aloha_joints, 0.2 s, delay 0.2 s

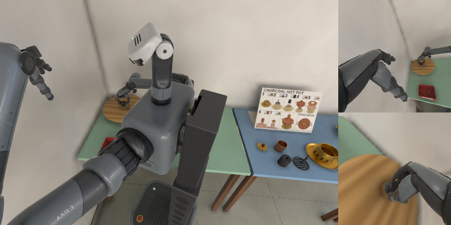R joints -3 58 -9 108 61 -53 -10, 518 -377 853, -1 -2 -100, 89 45 -2, 39, tips 17 19 124, 26 75 125, 6 74 124, -13 41 66. L joints 37 95 26 129 131 -76 32, 361 149 1381, 0 -33 -94, -76 61 -22, 96, tips 17 13 122, 29 -106 123, 6 -107 125, -18 -107 121. Torso joints 695. Base. Camera -134 415 1678, 25 -69 -68, -92 -39 5
[0.643, 1.667, 0.453, 2.260, 2.288, -1.325, 0.562, 1.00, 0.017, 0.013, 0.122, 0.029, -0.106, 0.123, 0.006, -0.107, 0.125, -0.018, -0.107, 0.121, -0.057, 1.007, -0.165, 1.881, 1.056, -0.931, -0.171, 0.40, 0.017, 0.019, 0.124, 0.026, 0.075, 0.125, 0.006, 0.074, 0.124, -0.013, 0.041, 0.066, 0.695, 0.000, 0.000, 0.000]

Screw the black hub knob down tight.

[0.644, 1.667, 0.457, 2.260, 2.291, -1.328, 0.565, 1.00, 0.017, 0.013, 0.122, 0.029, -0.106, 0.123, 0.006, -0.107, 0.125, -0.018, -0.107, 0.121, 0.104, 1.052, -0.184, 1.691, 1.524, -1.113, -0.864, 0.41, 0.017, 0.019, 0.124, 0.026, 0.075, 0.125, 0.006, 0.074, 0.124, -0.013, 0.041, 0.066, 0.695, 0.000, 0.000, 0.000]
